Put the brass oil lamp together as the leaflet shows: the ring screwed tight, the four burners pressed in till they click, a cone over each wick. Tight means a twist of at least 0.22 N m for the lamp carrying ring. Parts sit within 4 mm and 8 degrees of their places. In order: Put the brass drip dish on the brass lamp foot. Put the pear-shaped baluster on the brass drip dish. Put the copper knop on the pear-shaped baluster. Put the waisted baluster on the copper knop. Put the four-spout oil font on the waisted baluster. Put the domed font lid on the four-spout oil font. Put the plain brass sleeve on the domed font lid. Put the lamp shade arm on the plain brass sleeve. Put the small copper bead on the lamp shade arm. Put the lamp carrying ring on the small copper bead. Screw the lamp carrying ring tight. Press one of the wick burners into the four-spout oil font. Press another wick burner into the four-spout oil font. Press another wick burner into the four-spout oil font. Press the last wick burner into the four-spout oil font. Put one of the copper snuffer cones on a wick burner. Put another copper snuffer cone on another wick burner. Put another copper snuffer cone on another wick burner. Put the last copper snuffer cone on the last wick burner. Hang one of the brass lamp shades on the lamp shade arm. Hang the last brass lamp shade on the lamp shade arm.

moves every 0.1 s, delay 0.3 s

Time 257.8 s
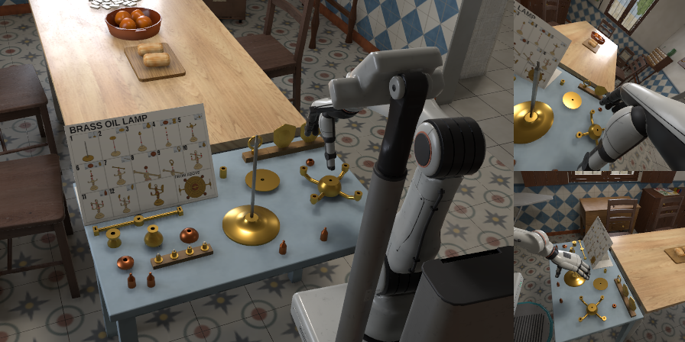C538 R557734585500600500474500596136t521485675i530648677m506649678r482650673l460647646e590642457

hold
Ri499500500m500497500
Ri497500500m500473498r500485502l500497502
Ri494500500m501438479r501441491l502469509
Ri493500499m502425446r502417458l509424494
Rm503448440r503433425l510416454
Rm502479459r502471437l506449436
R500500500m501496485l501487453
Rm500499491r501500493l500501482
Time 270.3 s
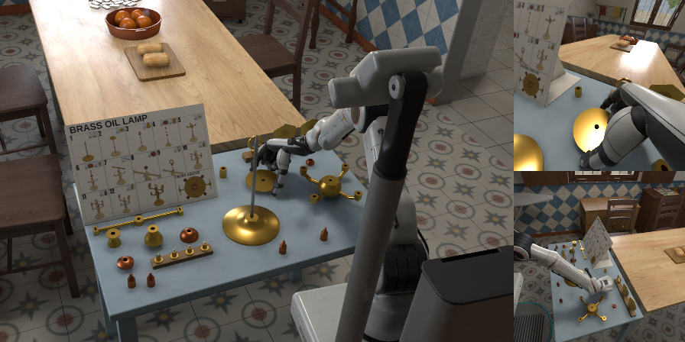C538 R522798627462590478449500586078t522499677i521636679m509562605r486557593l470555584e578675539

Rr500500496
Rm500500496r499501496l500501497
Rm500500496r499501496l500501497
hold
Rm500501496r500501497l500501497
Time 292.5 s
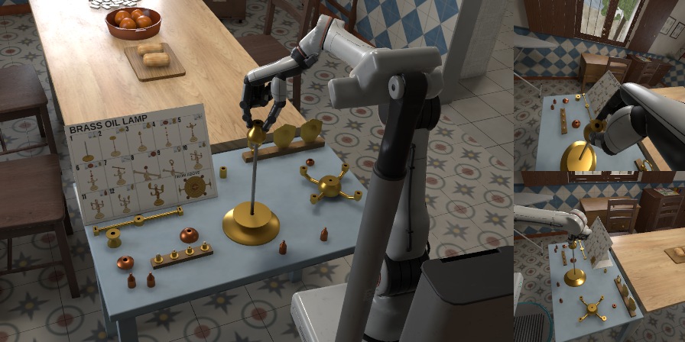C538 R512711576488595470404497527010t521544677i522587678m509564589r485561579l469559572e581644493

hold
hold
R501508499
R501520499
R501531499
R502539499
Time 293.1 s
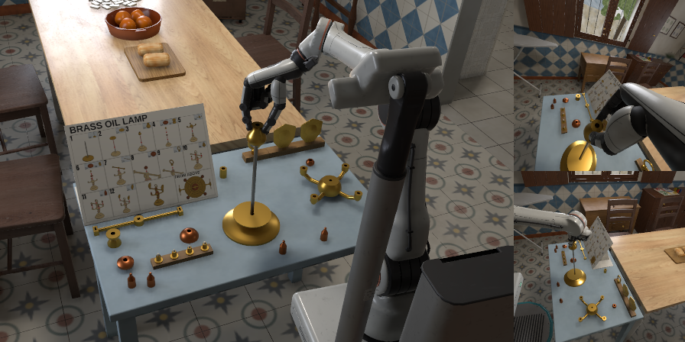C538 R512713576488595470404496527010t521544677i522587678m509564589r485561579l469559572e581645493

R502543499t503519495
R502543499
R502544499501501500500
R502544499
R502544499
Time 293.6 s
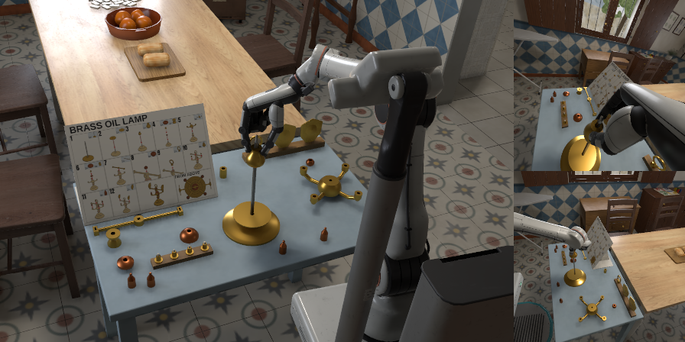C538 R512733576489595470404497526010t521544677i522587678m509564589r485561579l469559572e580646496

R502545499
R502544499
R502543499
R502537498
R502529498
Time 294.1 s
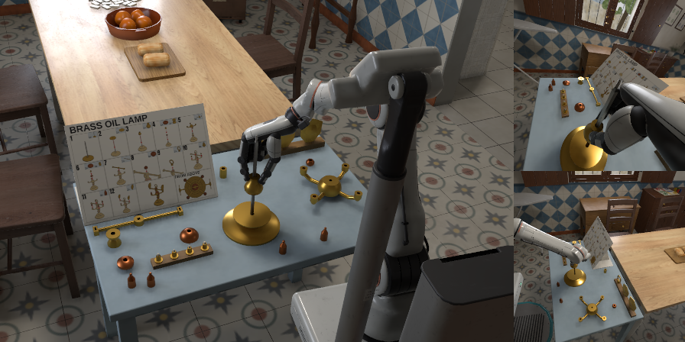C538 R512758577488595470404497527009t521545677i522587678m509564589r485561579l469559572e577649504

R502521499
R502513499
R502507499
R501503499
hold
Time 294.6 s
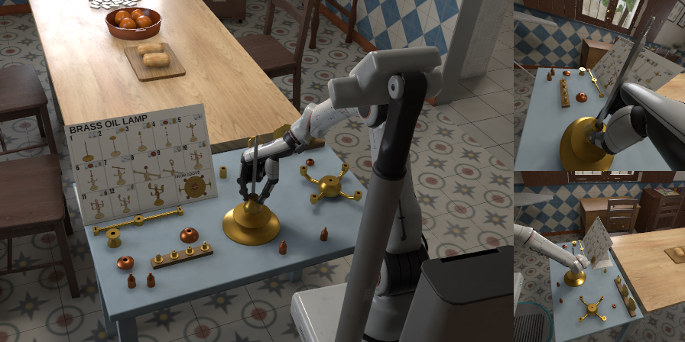C538 R512776577488595470404497527009t521545677i522588678m509564589r485561579l469559572e575654513

hold
Rt503514496i502484495
Rt501505499i501495499
R502499500t500499500i500501500
R502497501t500499500i500501500
R503491507t500498500i500501500
R503483513t500497500i500501500
R499476517500498499500t500495500i499504499m500499502r500499502l500499502
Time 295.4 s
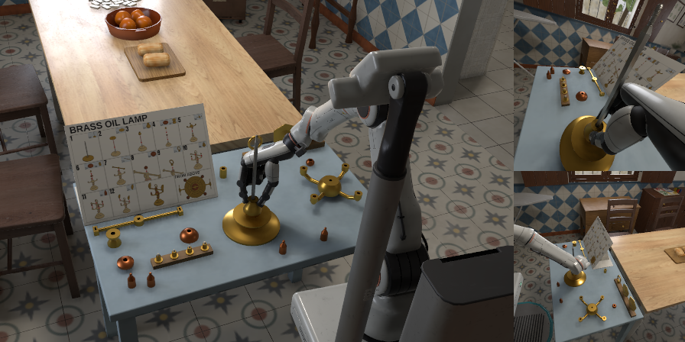C538 R512777577488595471404496527011t521545677i522589679m509564589r485561579l469559572e575654514

R490473519500496499500t500490500i499509499m500500503
R474473518500493500500t501487500i500514500m500498510r500497508l501497507
R461476514500492500500t501487500i500513500m500499506r500498506l501499504
R453482505500494499500m500499509l502497505
R452489496m500500508r500500503l501498504
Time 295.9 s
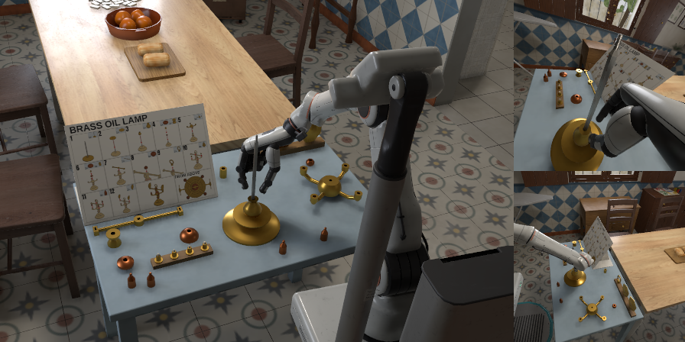C538 R511768584490595471403497524020t521538677i521595678m509563591r486560581l468558574e575655515

R453495485500502500500
R454501478500505500500r500500503l501500503
R456504474501506501500r500500503
R457505472501507501500r500500503l500501502
R459506471501507501500r500500503
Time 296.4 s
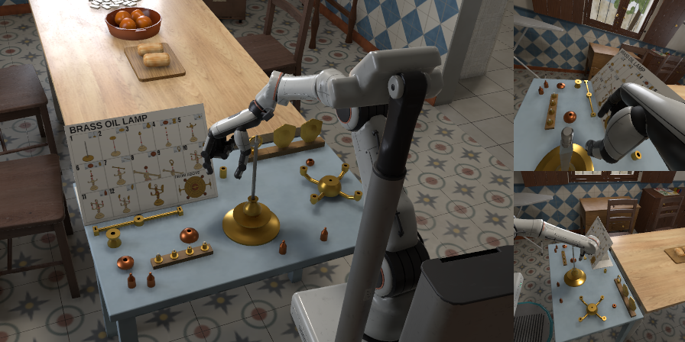C538 R487760586494595469401499517038t521525677i521608678m509562604r486558589l470554582e564660519

R459508469501506501500r500499502
R461509468501505501500
R463510467501504501500
R465511466501503501500
R466513463
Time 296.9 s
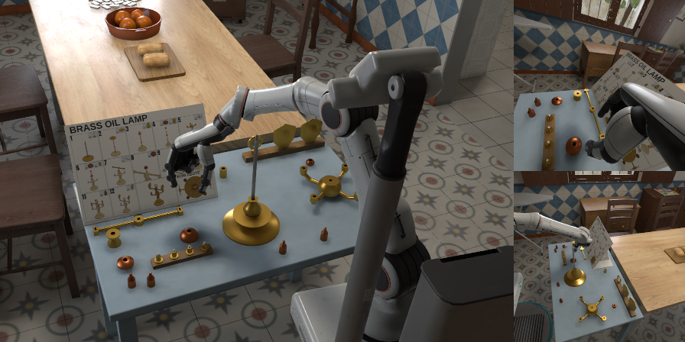C538 R462764572492595470404500527039t522525677i521608678m509562605r486557594l469555584e556659512

R468515462500500500500
R470516462500499500500
R471516462501497501500
R474518462501496501500
R481521468
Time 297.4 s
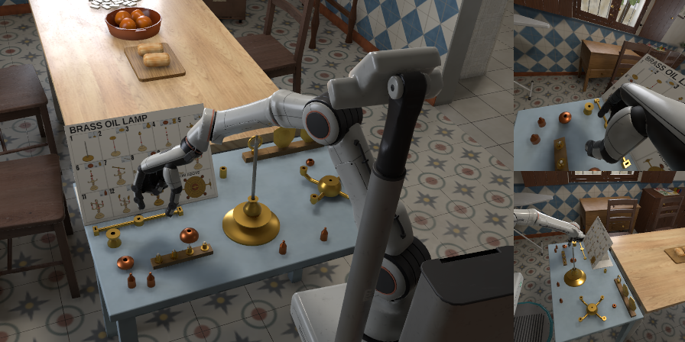C538 R441771554492595470405501530039t522525677i521608678m509562605r486557594l469555584e546661507

R489524475500499501500
R495520485500499501500
R499513493
R501506497
hold
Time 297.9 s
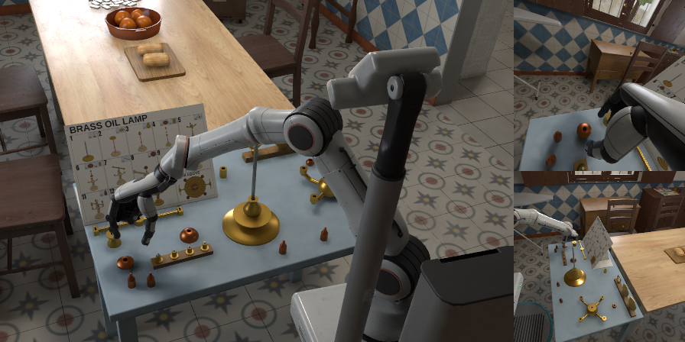C538 R428782537493595470403501525039t522525677i521608678m509562605r486557594l469555584e537665503

hold
hold
hold
R498508497
R495517495
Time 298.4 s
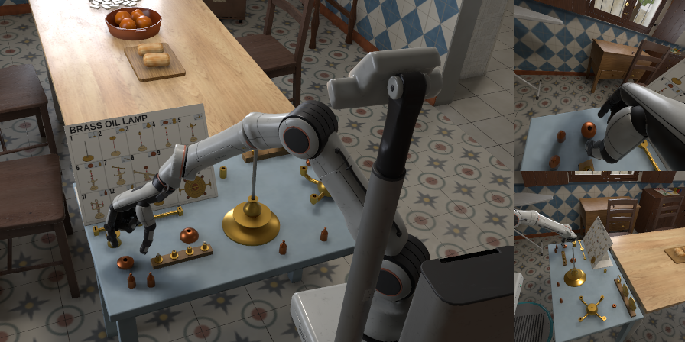C538 R427786535493595470403501525039t522525677i521608678m509562605r486557594l469555584e535667503

R495522493
R496521493500501501500
R499516495
R500510496
R501503498
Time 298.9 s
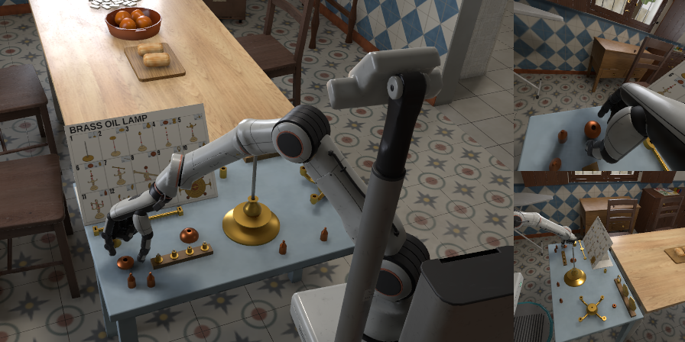C538 R425793533493595470403501525039t522525677i521608678m509562605r486557594l469555584e532670504

R501500499
hold
hold
hold
Rt500507500i500494500
